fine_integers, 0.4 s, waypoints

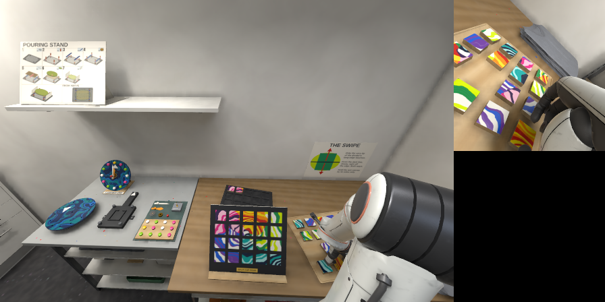R 377 -334 29, -6 -1 -100, 13 -99 0, 27, tips 24 32 155, 23 100 157, 9 62 105, -14 57 94, -30 56 85. Base. Camera 31 158 792, 87 2 -50, 3 -100 0
37748,-33373,2863,31308,2121,-994,2712,2386,3238,15519,2333,9995,15666,895,6165,10523,-1363,5726,9388,-2995,5578,8497,0,0,0

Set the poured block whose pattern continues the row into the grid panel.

37696,-33406,1358,31290,2017,-1027,2695,2384,3280,15516,2316,9988,15668,828,6216,10504,-1370,5747,9391,-2965,5575,8499,11,-18,2
